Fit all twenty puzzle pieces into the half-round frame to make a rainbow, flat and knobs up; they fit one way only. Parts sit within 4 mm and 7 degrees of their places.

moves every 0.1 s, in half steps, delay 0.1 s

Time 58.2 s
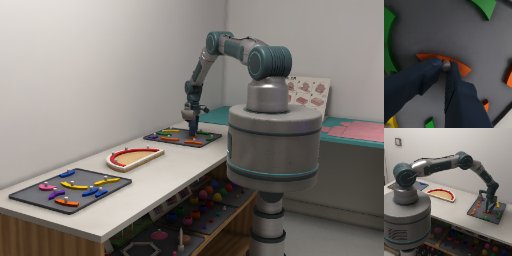C514 R504645800500600500468500405011e533521732

R501498497
R501488497501500502497
R501474497
R501458497
R501450497
R501460497
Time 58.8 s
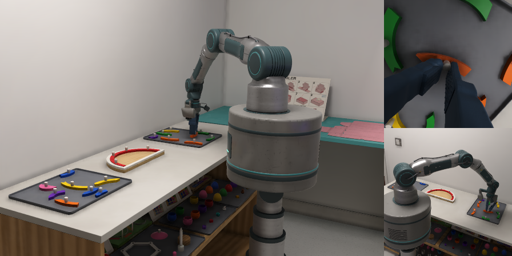C514 R504638800499600500468500405010e534515731

R502472499
R503486497
hold
R501496497
hold
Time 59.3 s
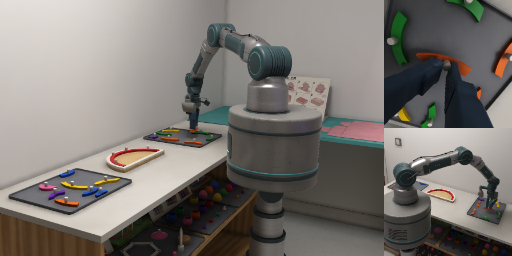C514 R504635800499600500468500405010e534512731

R501494497
R499484492500496500500
R494470483500490500500
R479464461500476500500
R463464434500460500500
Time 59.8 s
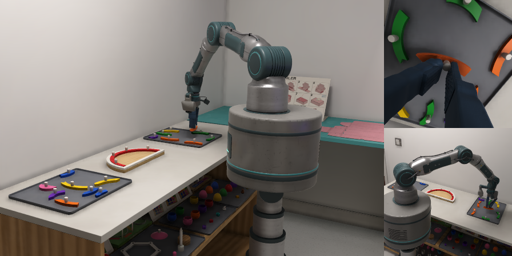C514 R503631798499600500473500404010e533507728

R447472410500446500500
R442482398500438500500
R437492391500432500500
R436494387500430500500
R434496384498430500500
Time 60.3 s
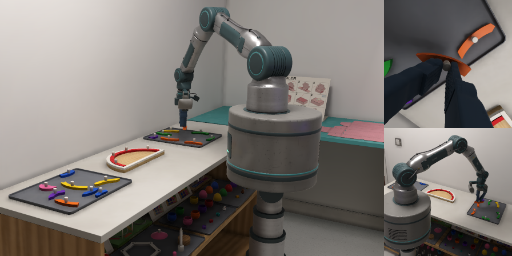C514 R486627770500600501533501405010e522492716

R434496384498430499500
R434498385498428499500
R435496384499428502500
R436496385499430501500
R436498386498430501500
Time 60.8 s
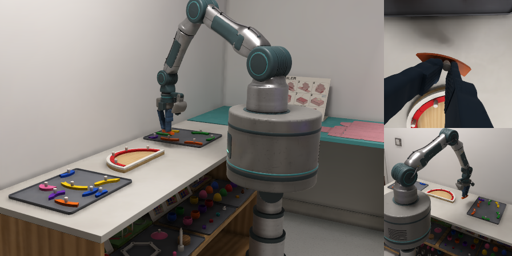C514 R470627743500600501580500440010e509486701

R439500394498434501500
R445506405498442501500
R460516427498456501500
R474530451498470500500
R488538476
